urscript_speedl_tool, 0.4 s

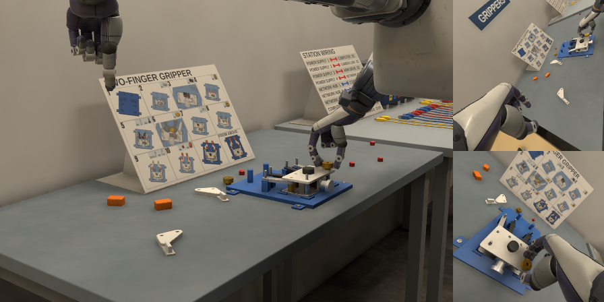R 233 363 1360, 1 100 0, -79 1 62, 30, tips 14 24 125, 24 69 125, 7 70 125, -10 40 66, -22 39 60. L -176 104 888, 1 100 1, 20 1 -98, 17, tips 15 -25 124, 15 -70 126, 7 -44 74, -10 -40 66, -22 -39 59. Base. Camera 1233, 0 24 97, 100 2 0

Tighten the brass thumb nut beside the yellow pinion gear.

speedl(in_tool([0.001, -0.001, 0.001, 0.00, 0.00, -2.00]), a=5) # right
rq_move(175) # right
set_thumb([0.000, 0.000, 0.000]) # right
set_index([0.000, 0.000, 0.000]) # right
set_middle([0.000, 0.000, 0.000]) # right
set_ring([0.000, 0.000, 0.000]) # right
set_little([0.000, 0.000, 0.000]) # right
speedl(in_tool([0.000, 0.000, 0.000, 0.00, 0.00, 0.00]), a=5) # left
rq_move(209) # left
set_thumb([0.000, 0.000, 0.000]) # left
set_index([0.000, 0.000, 0.000]) # left
set_middle([0.000, 0.000, 0.000]) # left
set_ring([0.000, 0.000, 0.000]) # left
set_little([0.000, 0.000, 0.000]) # left
set_base([0.000, 0.000, 0.000])
